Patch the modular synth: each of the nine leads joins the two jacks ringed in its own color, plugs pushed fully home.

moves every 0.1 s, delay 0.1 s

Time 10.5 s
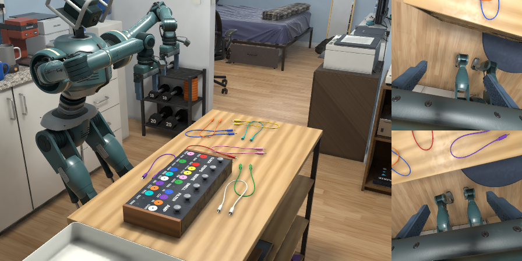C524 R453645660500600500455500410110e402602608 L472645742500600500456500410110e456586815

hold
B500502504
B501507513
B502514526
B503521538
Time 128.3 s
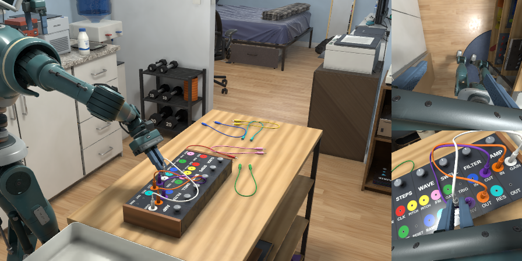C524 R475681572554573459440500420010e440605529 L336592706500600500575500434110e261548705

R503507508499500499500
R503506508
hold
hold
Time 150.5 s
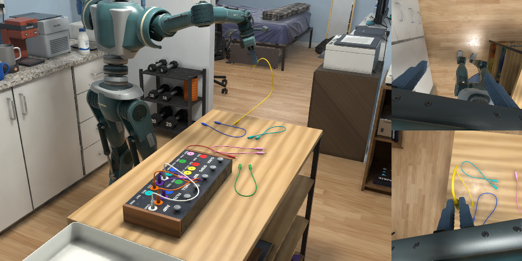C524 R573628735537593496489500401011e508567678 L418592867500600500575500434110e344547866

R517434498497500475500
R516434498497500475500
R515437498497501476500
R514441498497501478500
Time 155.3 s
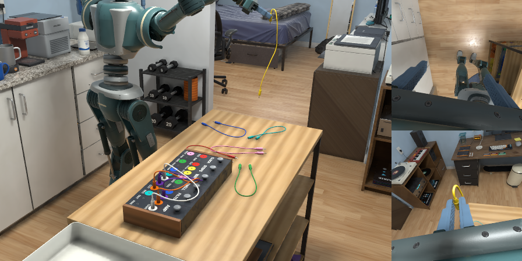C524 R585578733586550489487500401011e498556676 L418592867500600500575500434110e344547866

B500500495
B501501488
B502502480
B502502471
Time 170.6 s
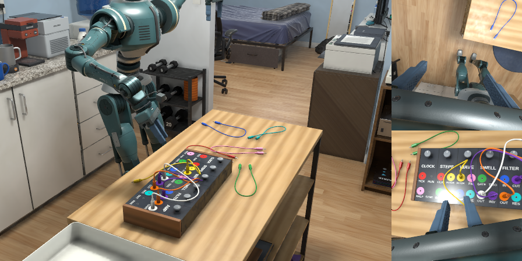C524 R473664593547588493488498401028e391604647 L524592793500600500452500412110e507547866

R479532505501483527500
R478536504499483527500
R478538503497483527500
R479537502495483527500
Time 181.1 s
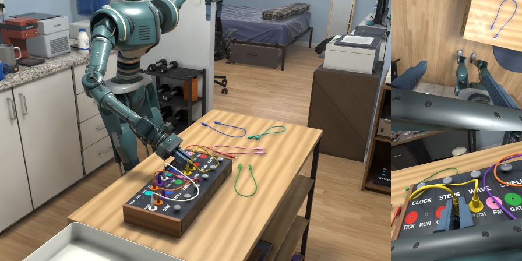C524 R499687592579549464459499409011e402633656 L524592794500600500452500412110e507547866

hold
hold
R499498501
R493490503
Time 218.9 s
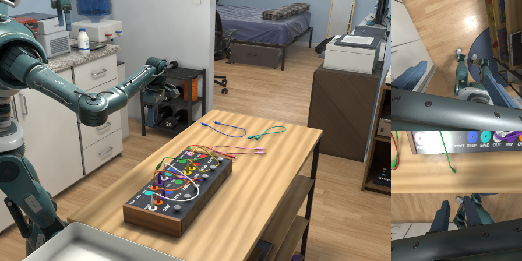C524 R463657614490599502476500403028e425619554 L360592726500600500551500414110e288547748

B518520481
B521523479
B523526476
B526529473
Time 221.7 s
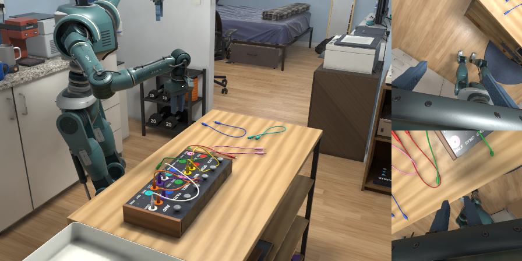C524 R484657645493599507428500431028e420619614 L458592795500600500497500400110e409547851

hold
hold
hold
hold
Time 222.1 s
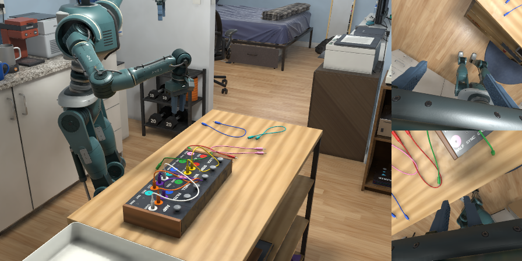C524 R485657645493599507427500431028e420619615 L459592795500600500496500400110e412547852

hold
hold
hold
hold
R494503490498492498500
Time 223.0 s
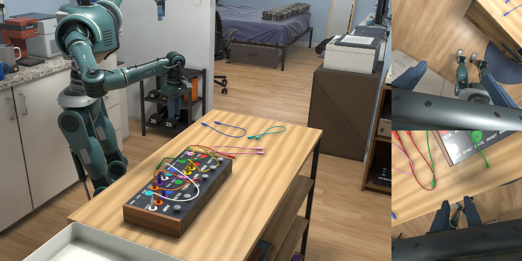C524 R480659637498600502442500418028e412616610 L459592795500600500496500400110e412547852

R481512465496473491500
R482519467497475491500
R484528471498477492500
R487537477500481493500
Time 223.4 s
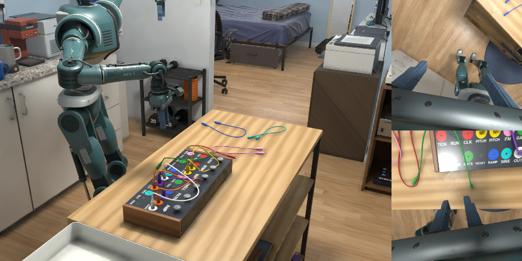C524 R472665622512599497478500402028e394605603 L459592795500600500496500400110e412547852

R490541481500485494500
R493537487500490496500
R496528492500493497500
R498515496
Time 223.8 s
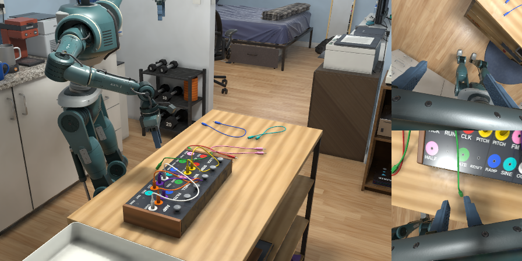C524 R467681614520598500501500400028e388600601 L459592795500600500496500400110e412547852

R499505499
hold
hold
hold
hold
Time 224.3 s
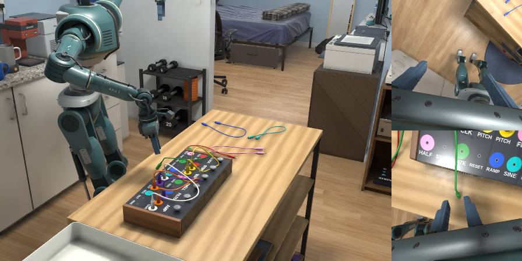C524 R467685613521598501504500400028e388600601 L459592795500600500496500400110e412547852

R501499501
hold
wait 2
R499510500500500500493
R499519500500500501500
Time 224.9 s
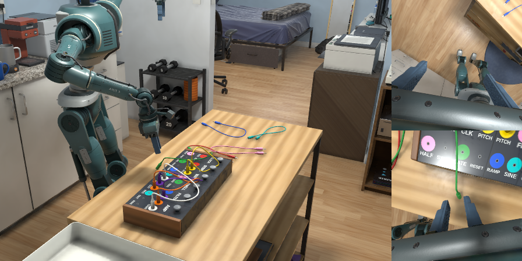C524 R467684613521598501504500400028e388600601 L459592795500600500496500400110e412547852

R500525500
R500525499500499501500
R500523499
R500519500
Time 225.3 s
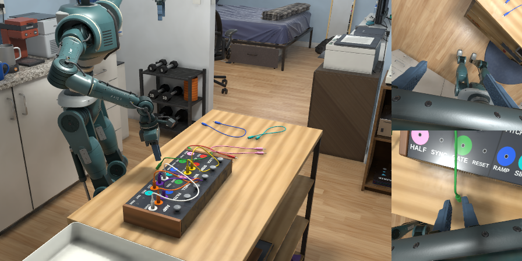C524 R467694613520598501504500400021e389606602 L459592795500600500496500400110e412547852

R501514500
R501510499
R500506500
R500502500
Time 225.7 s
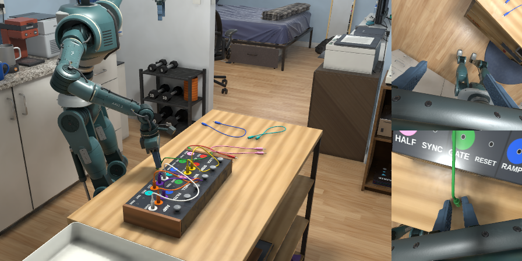C524 R467700613520598501505500400021e391611604 L459592795500600500496500400110e412547852

hold
R500499500500500500479
hold
R500500500
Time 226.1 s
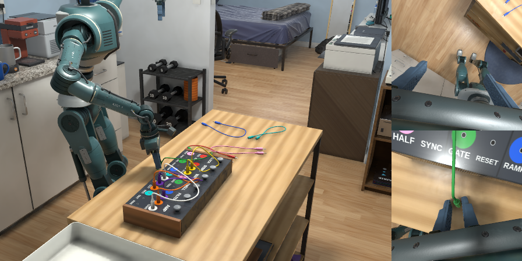C524 R467701613520598501505500400016e391611604 L459592795500600500496500400110e412547852

hold
hold
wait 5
R500490499
R501479498500501499500
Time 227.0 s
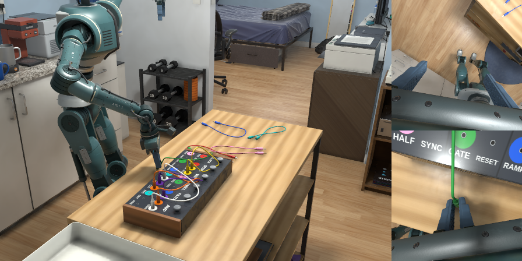C524 R467701613520598501505500400011e391611604 L459592795500600500496500400110e412547852

R505467496500503497500
R510460493500506493500
R518455487499510488500
R525454482499514483500
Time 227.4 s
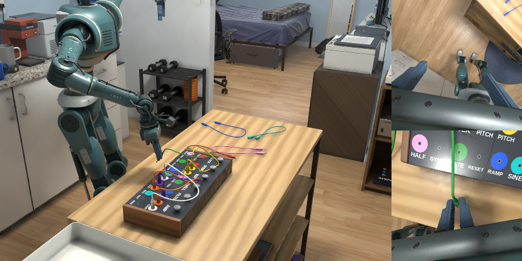C524 R469688611525597500500500400011e388603602 L459592795500600500496500400110e412547852

R530457478498517480500
R532465476496518478500
R532479476494519478500
R528494480494517481500
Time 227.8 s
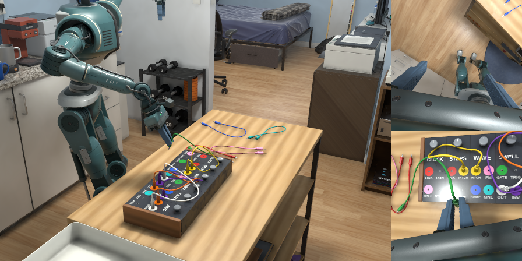C524 R481670602549586488477500403011e385594601 L459592795500600500496500400110e412547852

R520509491495512486500
R512519502496508490500
R505525512
R501526516499502498500e507520504
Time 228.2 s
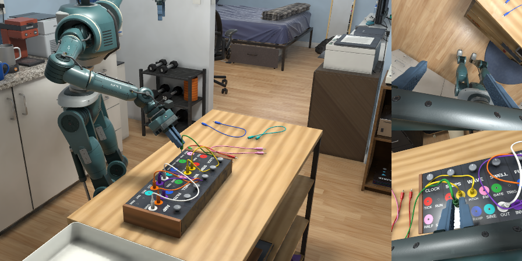C524 R490672598563572472460500409011e388602602 L459592795500600500496500400110e412547852

R500522515
R500515511
R499509507
hold
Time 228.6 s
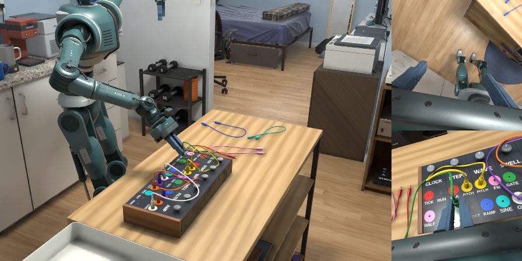C524 R491681604564571470458500409011e390610603 L459592795500600500496500400110e412547852

hold
R500500500
hold
R500502501
R500504502499500499500
R500505502
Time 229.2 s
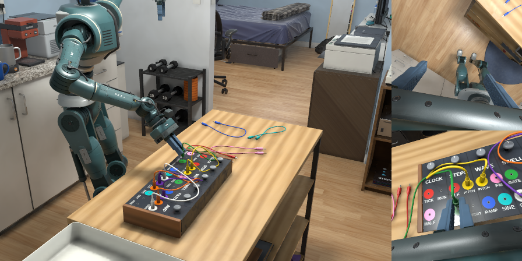C524 R490682605564571470458500409011e390610603 L459592795500600500496500400110e412547852

R500505502499500499500
R500505501499500500500
R500506500
R500506500
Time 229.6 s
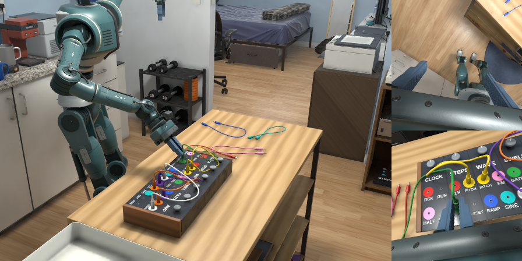C524 R490685606565570469458499409011e391613604 L459592795500600500496500400110e412547852

R500507500
R501501500500500500500
hold
R501499499
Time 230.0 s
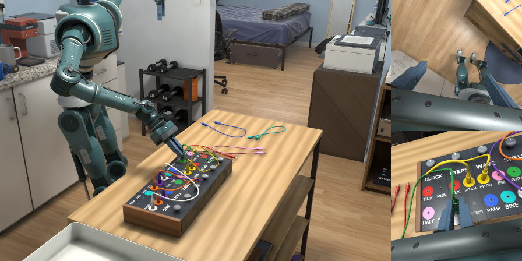C524 R490685606565569469458498409011e391613604 L459592795500600500496500400110e412547853

R501499499500500500500
hold
hold
hold
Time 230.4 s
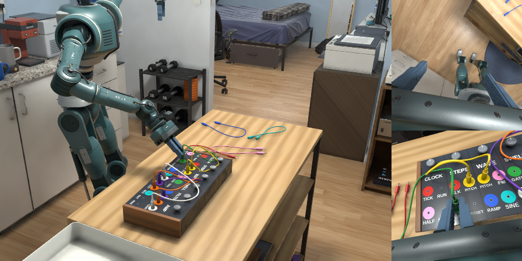C524 R490685606565570469458498409011e391613604 L459592795500600500496500400110e412547852

R500500499
R499500499
R499501500
R500502500
R500504500501500500500
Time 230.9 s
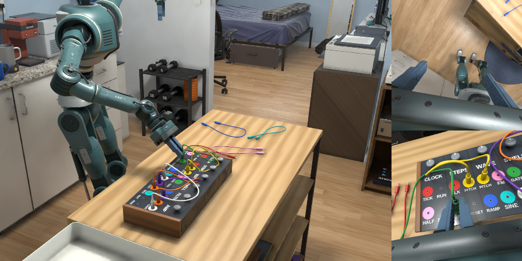C524 R490685606565570469458498409011e390613604 L459592795500600500496500400110e412547852

R500506500
hold
hold
hold
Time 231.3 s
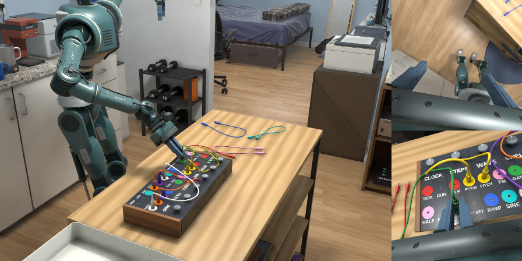C524 R490686606565569470458499409011e390613604 L459592795500600500496500400110e412547852

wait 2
R500505499
R500508499
R499510499500501502500
R499510499
R499511499501500502500
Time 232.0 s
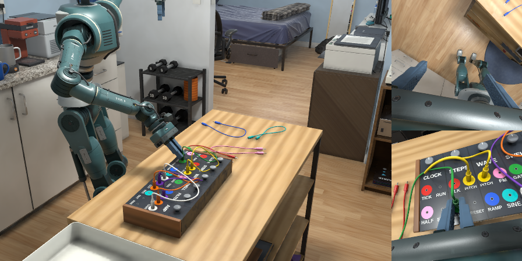C524 R490687606565570469458499409011e391614605 L459592796500600500496500400110e412547853

R499514499
R499516499501500503500
R499517500
R499518500501500504500
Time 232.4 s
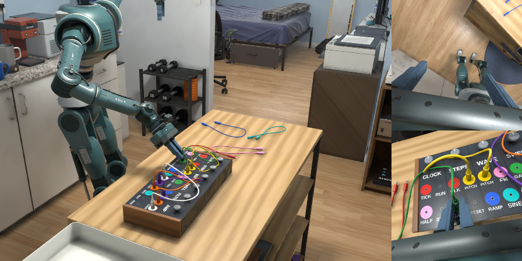C524 R490688606565570470458499409011e391615605 L459592796500600500496500400110e412547853

R499518500502500504500
R498521499
R502503498500500500500
hold
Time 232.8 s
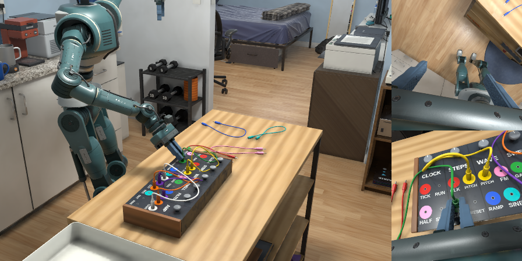C524 R490688606565570470458499409011e391616605 L459592796500600500496500400110e412547852

R502502499
hold
hold
hold
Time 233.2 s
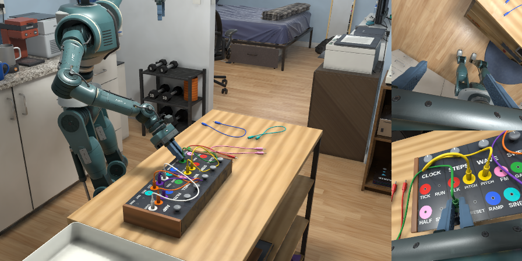C524 R490688606565570469458499409011e391615605 L459592795500600500496500400110e412547852

R501501499
R500501499500500500511
hold
hold
hold
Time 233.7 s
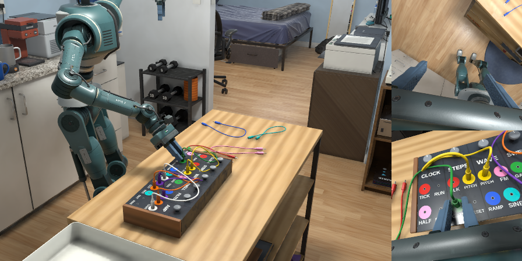C524 R490689606565570469458499409022e391615605 L459592795500600500496500400110e412547852

R498498501
R492490504
R485480506
R480472510500501502500
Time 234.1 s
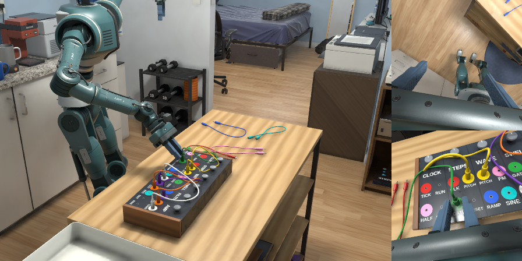C524 R488686607565570470458499409022e390613604 L459592795500600500496500400110e412547852

R480467513502502504500
R485464517504505508500
R491463521507508513506
R499470526511511518500
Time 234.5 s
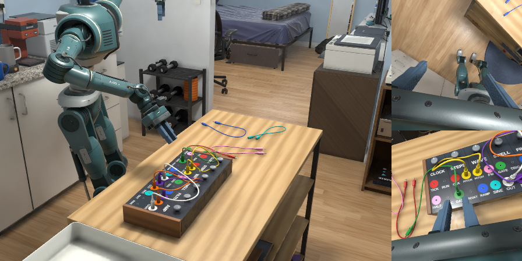C524 R481671613557576469453499412022e387601601 L459592795500600500496500400110e412547852

R504478530515513522500
R507491533518514525500
R508500534519514524500
R509506535520514523500
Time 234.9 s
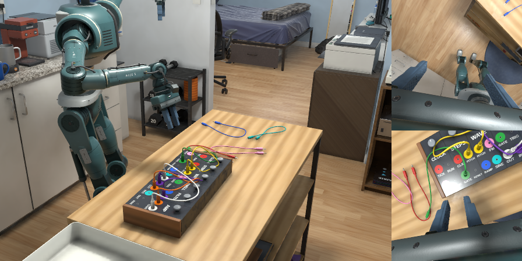C524 R482664625524595480437500422028e398612605 L459592795500600500496500400110e412547852

R508509535521515522500
R509510536522515521500
R510510536523515519500
R510512534523514516500
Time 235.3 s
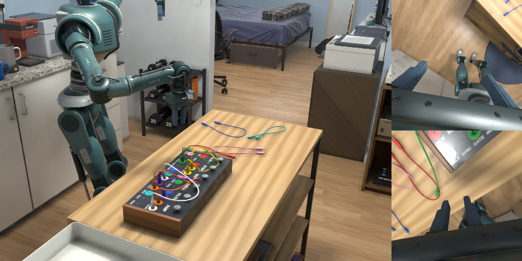C524 R486668640492599510421500438028e417624616 L459592795500600500496500400110e412547852

R510515531522513514500
R508516525518511511500
R507514519514508507500
R504509510507505503500
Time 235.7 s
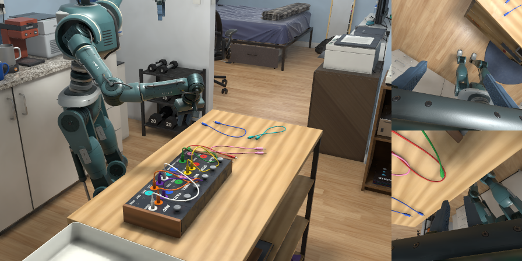C524 R490674653478588541412499453028e427630627 L459592795500600500496500400110e412547852

hold
hold
hold
hold
R500500499
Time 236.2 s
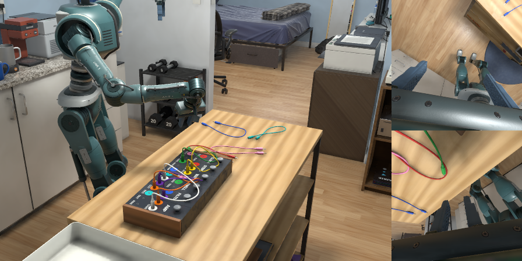C524 R491675654478586545410500456028e428631629 L459592795500600500496500400110e412547852

hold
R500500499
R500500499
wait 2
R506513499
R514526498
R519535498
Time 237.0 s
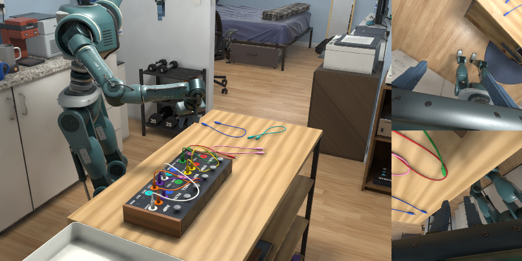C524 R491677654478587545410500456028e429631629 L459592795500600500496500400110e412547852

R520537497
R516533497
R512525498
R507514499
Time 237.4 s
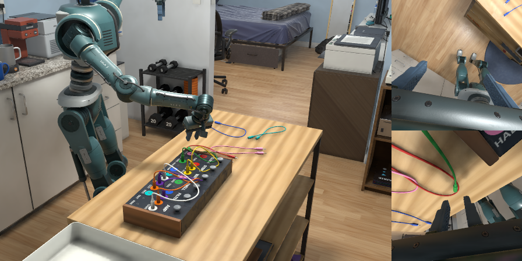C524 R499692653477586545410500455028e438630639 L459592795500600500496500400110e412547852

hold
hold
hold
R497503502495504498493
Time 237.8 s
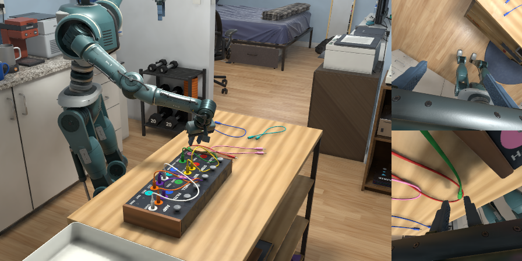C524 R500695652478586545410500455028e442629643 L459592795500600500496500400110e412547852

R495505504490507495500
R492507506487509494500e468516476
R491508508485511494500
R491511509487511495500
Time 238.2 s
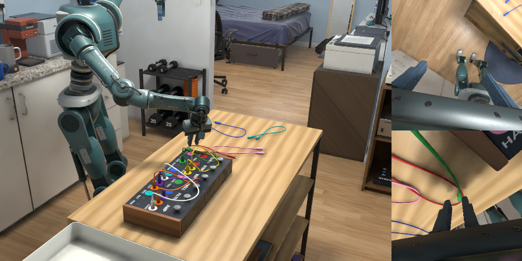C524 R499697654486593535407500463021e432635636 L459592795500600500496500400110e412547852

R495513507492507497500
R498514505
R499512504499500500500
R499509503
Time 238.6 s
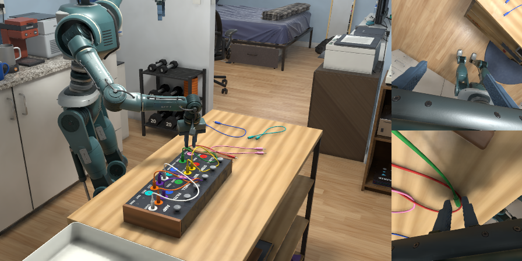C524 R496702657494597524404501473021e426638633 L459592795500600500496500400110e412547852

hold
R500501501500500500479
hold
hold
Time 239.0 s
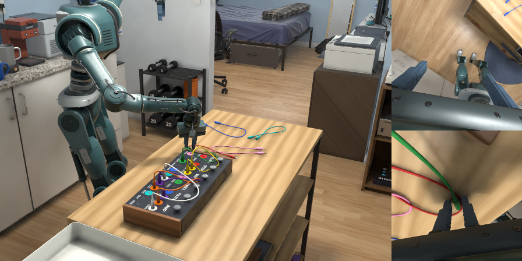C524 R496705657494597523404500473017e426639634 L459592795500600500496500400110e412547852

hold
hold
hold
hold
R500490499
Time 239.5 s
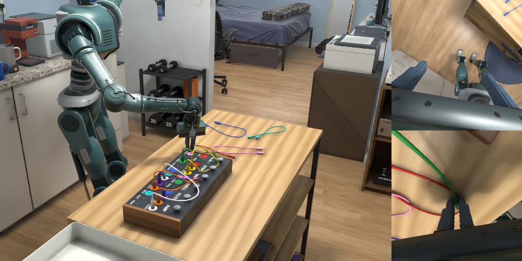C524 R496705657494597523404500473010e426639634 L459592795500600500496500400110e412547852

R500479497
R499470491497498499500
R498467484495496498500
R497463474492494497500
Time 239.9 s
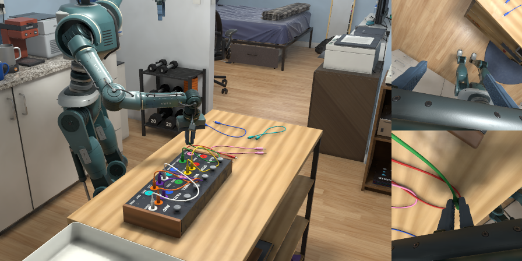C524 R496695655494598520404501471010e425637631 L459592795500600500496500400110e412547852

R496460466490492497500
R496457462489491496500
R497457460489491496500
R496465454487489494500
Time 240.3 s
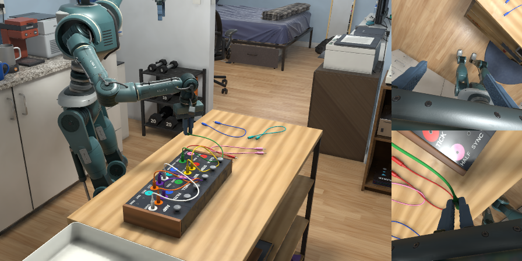C524 R494678640499600505408501460010e422629623 L459592795500600500496500400110e412547852

R496475448485487492500
R496486441484486491500e474478476
R496493436483485489500
R496496435483485487500
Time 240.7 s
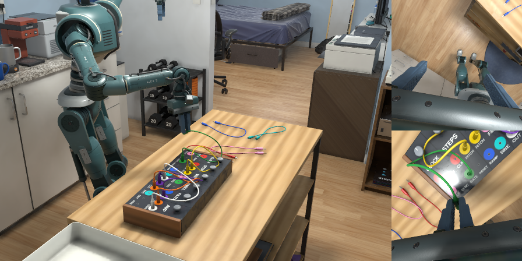C524 R493668617511598485418501443010e415620613 L459592795500600500496500400110e412547852

R497497435483485486500
R497498435484484485500
R497498436485484484500
R498497438487485483500
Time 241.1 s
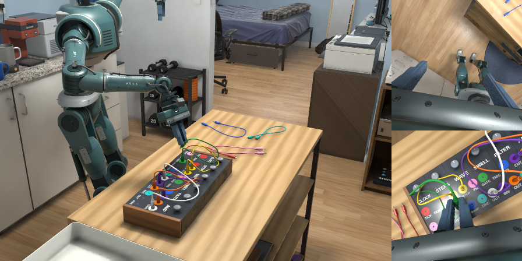C524 R491667590536587468434500425010e399611605 L459592795500600500496500400110e412547852

R498497439488485482500
R498499445490486483500
R498503454492487485500
R498510472494491488500
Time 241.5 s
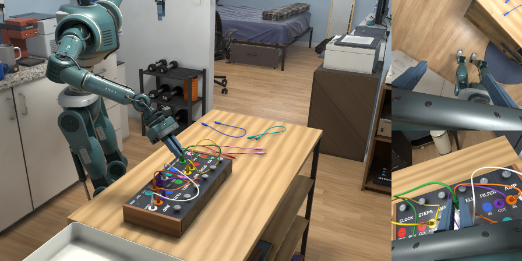C524 R490666566563570466452500412010e388601602 L459592795500600500496500400110e412547852

R498517490496495492500
R499523507498498496500
R499526514
R500522515
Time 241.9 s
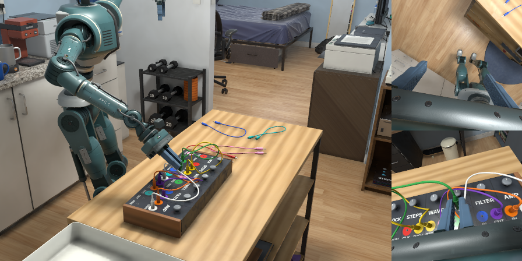C524 R489674563572561467459500409010e388603602 L459592795500600500496500400110e412547852

R500516511
R499508506
hold
hold
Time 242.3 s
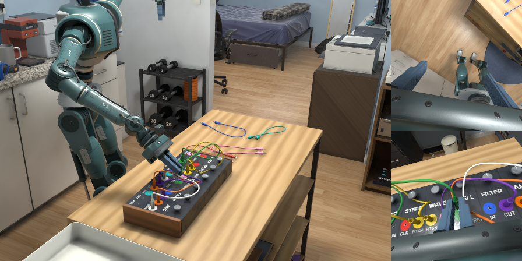C524 R489680567572561467458500409010e387609603 L459592795500600500496500400110e412547852

hold
hold
hold
R500500501
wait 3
